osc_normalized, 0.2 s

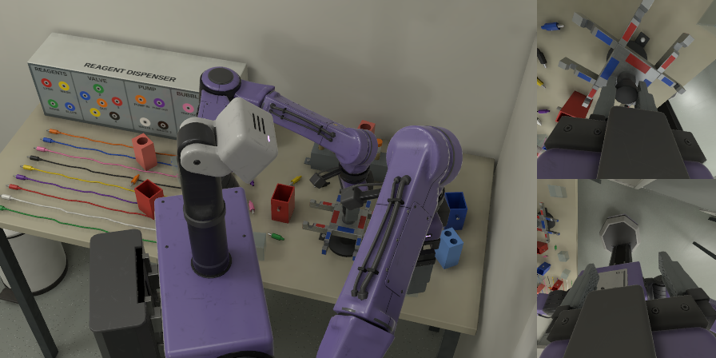R 333 -131 560, 0 0 -100, 0 -100 0, 94. L 392 341 121, 0 0 -100, -4 -100 0, 32. Base. Camera 47 -741 1414, 10 68 -72, 99 -16 -2

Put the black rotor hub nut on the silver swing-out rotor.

[0.000, 0.000, 0.000, 0.000, 0.000, 0.000, -1.00, -0.001, 0.002, -0.026, 0.000, 0.000, 0.000, 0.49, 0.000, 0.000, 0.000]
